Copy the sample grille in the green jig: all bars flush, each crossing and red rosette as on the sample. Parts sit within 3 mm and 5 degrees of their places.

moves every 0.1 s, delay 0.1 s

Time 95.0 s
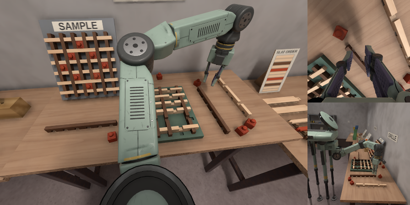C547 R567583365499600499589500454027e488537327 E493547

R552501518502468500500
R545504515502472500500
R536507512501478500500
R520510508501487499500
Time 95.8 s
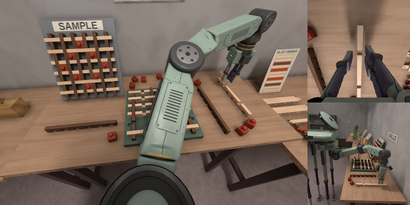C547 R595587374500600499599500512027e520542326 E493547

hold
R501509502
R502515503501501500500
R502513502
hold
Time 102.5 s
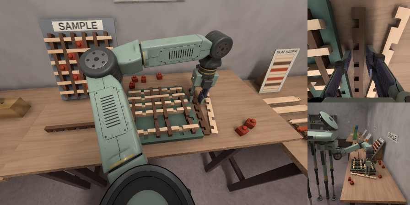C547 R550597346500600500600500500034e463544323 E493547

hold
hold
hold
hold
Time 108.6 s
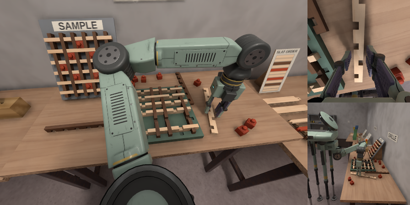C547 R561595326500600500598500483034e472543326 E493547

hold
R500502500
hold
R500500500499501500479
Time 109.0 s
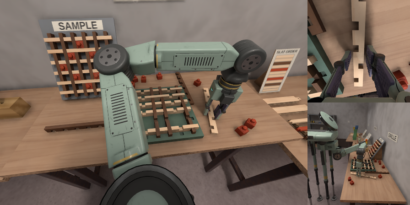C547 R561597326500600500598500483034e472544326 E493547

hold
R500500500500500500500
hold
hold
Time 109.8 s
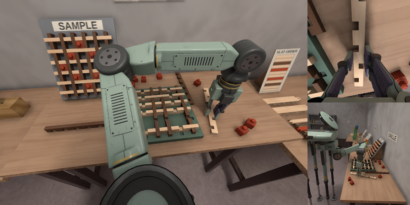C547 R561597326500600500598500482023e472544326 E493547

hold
R500491500
R499482498
R495481488500497500500
R491486477500493500500
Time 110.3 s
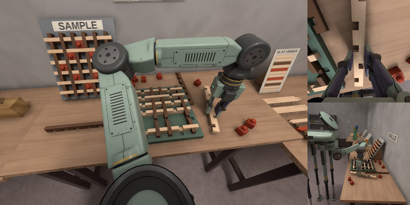C547 R561592325500600500598500483023e472542326 E493547

R488492466500491500500e490499496
R485497461500490500500e490508500
R484500458500488500500e489502497
R484501458499488500500
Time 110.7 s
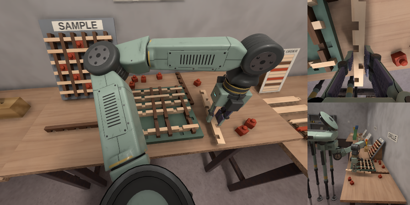C547 R555590310500600501600500496023e467541324 E493547

R486503463499490501500e492497496
R489506472499492501500e498509504
R493512484e500514507
R497516493499498500500e500512505
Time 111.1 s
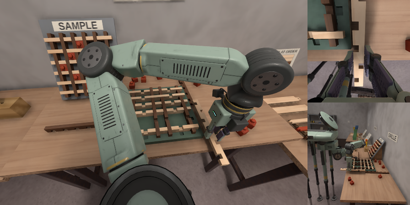C547 R550592296500600501599500510023e464541322 E493547

R500515497
R501510499
R500505500
hold
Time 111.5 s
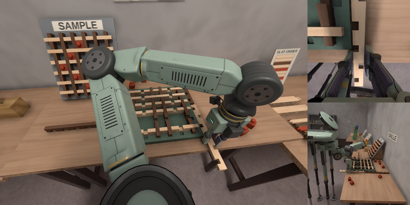C547 R550597295500600500599500511023e465544324 E493547

hold
R500500500500500500511
hold
hold
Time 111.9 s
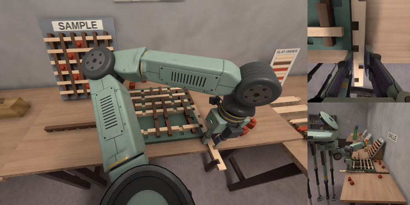C547 R549597295500600500599500511024e464544324 E493547

hold
hold
hold
R500491500
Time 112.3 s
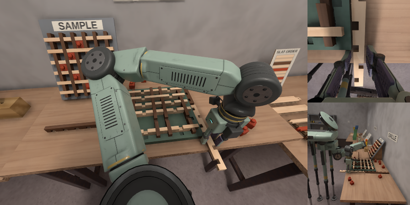C547 R549597295500600500599500511034e464544324 E493547

R499481502500500501540
R496473508499500505540
R491473515499500510540
R486481525498500517540
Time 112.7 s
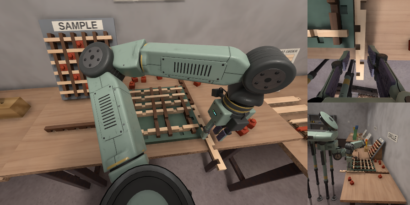C547 R548589298495600499599505511045e465541323 E493547

R483491531497500521540e520489502
R486498526498500519540e518494504
R490499518499500513533
R495499509500500507500
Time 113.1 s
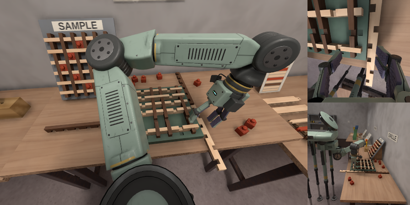C547 R542585308470595496595530511080e471537323 E493547

R498500503
hold
hold
R500510500
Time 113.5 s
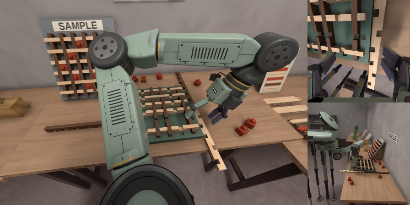C547 R541585310466594496593534511100e473536323 E493547

R500519500
R500521501
R500519500
R500514500501501500500
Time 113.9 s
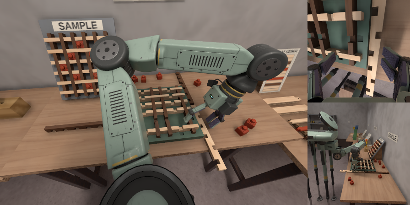C547 R541592310466594496593534511100e473538324 E493547

R499508500
R496504499
R493501499
R493500500
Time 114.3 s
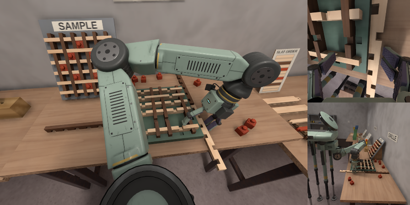C547 R540595310466594497593534510100e472539325 E493547

R496500500
R498500500
hold
R499498500
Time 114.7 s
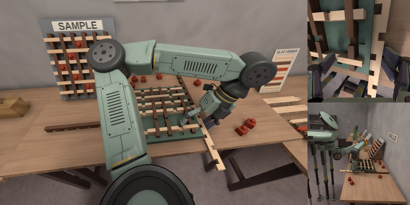C547 R539595310466594497594534510100e470540324 E493547

R499497500
R499496500
R499496500
R499496500
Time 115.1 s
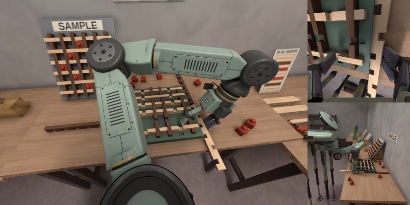C547 R539594310466594497594534510100e470539324 E493547

R498497500
R498497500
R498497500
R497497499
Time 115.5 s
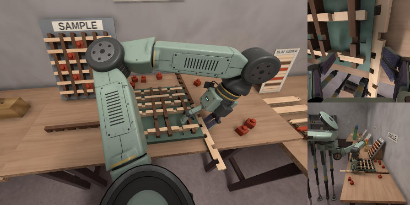C547 R539593310467594497594534510100e470539323 E493547

R497498499
R496498499
R496498499
R495499499
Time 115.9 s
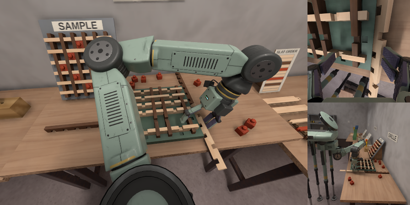C547 R538591310467594497594533510100e469538323 E493547

R496499500
R495500500
R495500500
R495501500
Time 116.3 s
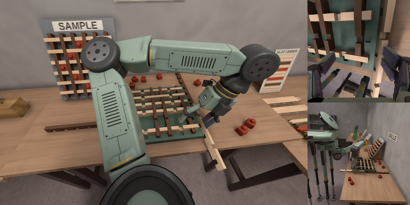C547 R537591310467594497594533510100e468538322 E493547

R495501499
R497499500
R499495500e502500501
R502485500e504496500
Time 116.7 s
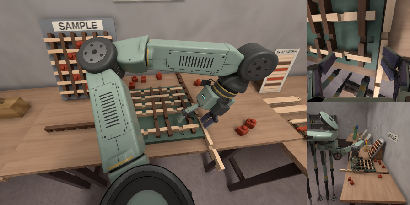C547 R535590309467594497594534510100e466538322 E493547

R503479500
R502484500
hold
hold
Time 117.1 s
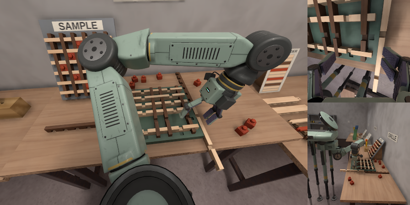C547 R536584309466594497593534510100e467536321 E493547

hold
R505500493500500496460
R511500484501500491460
R517500474502500485460
R522501468502500482460
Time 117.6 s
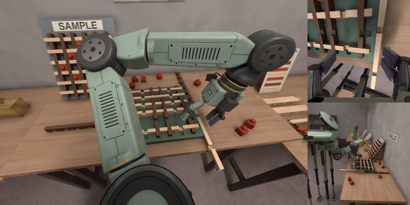C547 R538584306472596497595528510096e467536321 E493547

R522504468501500482460e494508502
R518507473501500484460e495510503
R511509484500500490460
R505509493500500496464
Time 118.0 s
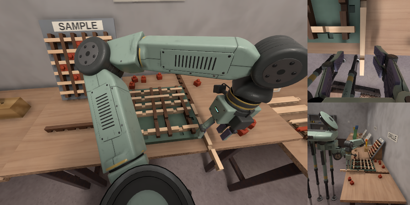C547 R547585293496600500599504510063e464538321 E493547

hold
R500502500
hold
hold
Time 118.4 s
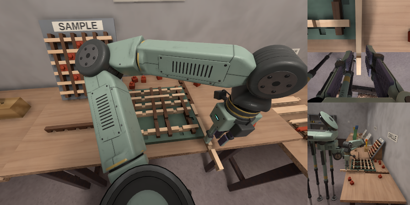C547 R548588292500600501599500510027e464539321 E493547

R500507500
R500513500
R500511500500500499500
hold
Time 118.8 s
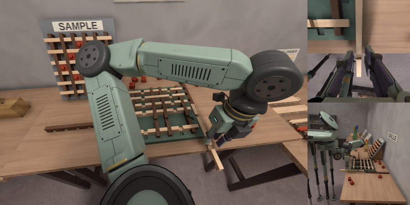C547 R548591292499600500599501510027e464540322 E493547

hold
hold
R500506500
R500513500
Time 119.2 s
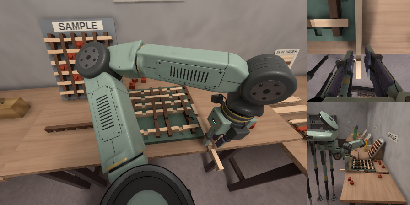C547 R548592292500600500599499510027e463541322 E493547

R500515499
R500511499
R500505500
R500502500
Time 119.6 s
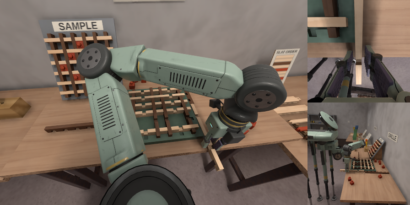C547 R548597291500600500599500510027e463542322 E493547

hold
R500500500499500500480
hold
hold
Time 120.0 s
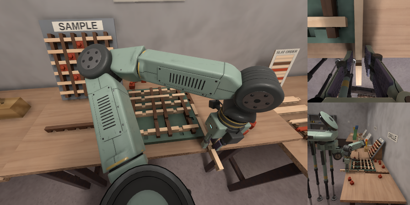C547 R548597291500600500599500510025e463542323 E493547

hold
hold
hold
hold
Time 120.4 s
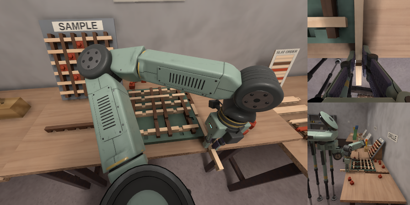C547 R548597291500600500599500511014e463542323 E493547

hold
hold
hold
R500490500
